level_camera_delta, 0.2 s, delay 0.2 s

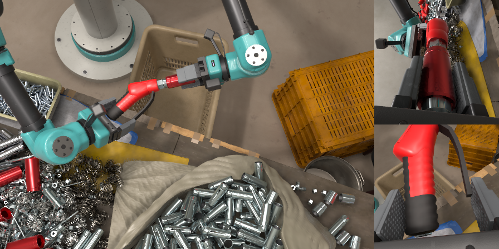R -157 943 334, 71 41 58, 66 -8 -75, 75. L 9 908 424, -96 20 -18, 19 98 5, 33. Camera 1828, 2 95 31, 100 -2 0

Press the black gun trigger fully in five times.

R500500500500500500464 L501499499499498501490
